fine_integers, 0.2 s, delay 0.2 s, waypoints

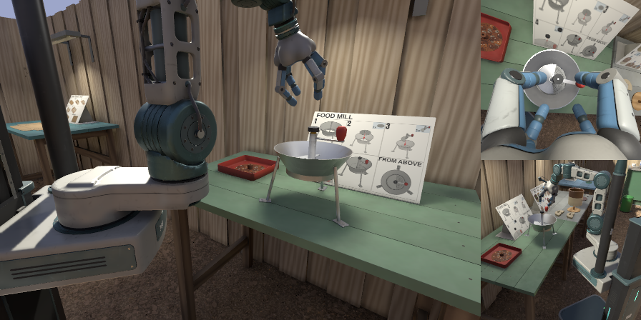R 579 169 356, 45 15 -88, 16 -98 -8, 76, tips 0 -47 157, 47 0 157, 0 47 157, -47 0 157. Base. Camera 243 -495 373, 20 94 -29, 98 -21 -1
57878,16900,35624,-29320,-2065,-7098,7590,0,-4747,15709,4729,0,15739,0,4742,15749,-4726,0,15716,0,0,0

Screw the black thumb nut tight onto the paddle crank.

done
